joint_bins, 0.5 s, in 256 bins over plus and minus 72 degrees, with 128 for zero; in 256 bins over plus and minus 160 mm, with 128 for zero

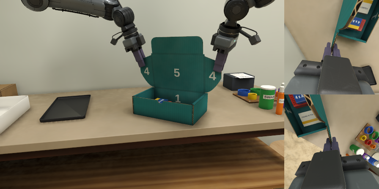R joints 1 49 -42 114 -44 -45 18, 321 -188 182, 24 24 -94, 96 -17 20, 7. L joints 8 40 -43 108 -53 -46 13, 349 139 183, 20 -27 -94, -98 0 -21, 9. Torso joints 713. Base. Camera -501 -320 317, 84 46 -28, 47 -88 -4

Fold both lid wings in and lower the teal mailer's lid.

106 126 126 136 179 116 135 15 103 129 130 139 174 116 139 10 127 128 128 128
